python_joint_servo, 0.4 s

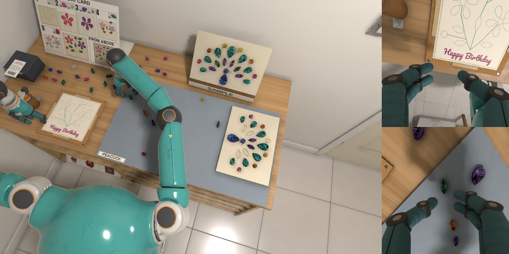R joints 133 24 -71 49 95 -101 106, 603 54 864, -2 0 -100, 65 -76 -2, 26, tips 0 -22 145, 12 21 147, -12 21 147. L joints 146 114 -88 121 -68 103 -51, 393 385 912, 1 0 -100, 0 -100 0, 40, tips 0 29 145, 12 -28 147, -12 -28 147. Torso joints 278. Base. Camera 65 -296 1812, 40 5 -92, 14 -99 1
right.servo_j([2.330, 0.411, -1.232, 0.862, 1.649, -1.767, 1.843])
right.gripper.move(0.026)
right.move_thumb(0.000, -0.022, 0.145)
right.move_index(0.012, 0.021, 0.147)
right.move_middle(-0.012, 0.021, 0.147)
left.servo_j([2.542, 1.988, -1.544, 2.104, -1.186, 1.799, -0.891])
left.gripper.move(0.040)
left.move_thumb(0.000, 0.029, 0.145)
left.move_index(0.012, -0.028, 0.147)
left.move_middle(-0.012, -0.028, 0.147)
torso.move(0.278)
base.move(0.000, 0.000, 0.000)

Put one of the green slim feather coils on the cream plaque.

right.servo_j([2.325, 0.360, -1.237, 0.796, 1.628, -1.742, 1.801])
right.move_index(0.012, 0.022, 0.147)
left.move_thumb(0.000, 0.030, 0.146)
